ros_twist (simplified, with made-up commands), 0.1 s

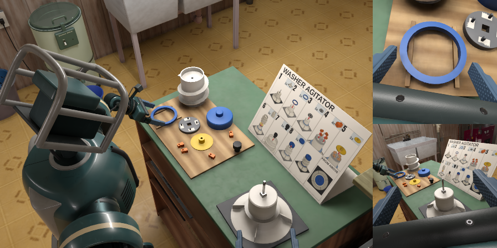R 415 -276 336, 36 93 -6, 93 -36 11, 110. L 311 523 44, 75 8 -66, 11 -99 0, 110. Base. Camera 164 -701 1202, 15 69 -71, 95 -29 -8

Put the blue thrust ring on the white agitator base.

right_twist: {linear: {x: 0.000, y: 0.000, z: 0.000}, angular: {x: 0.00, y: 0.00, z: 0.00}}
right_gripper: {position: 0.110}
left_twist: {linear: {x: 0.042, y: 0.006, z: -0.032}, angular: {x: 0.00, y: 0.00, z: 0.00}}
left_gripper: {position: 0.110}
cmd_vel: {linear: {x: 0.000, y: 0.000}, angular: {z: 0.00}}
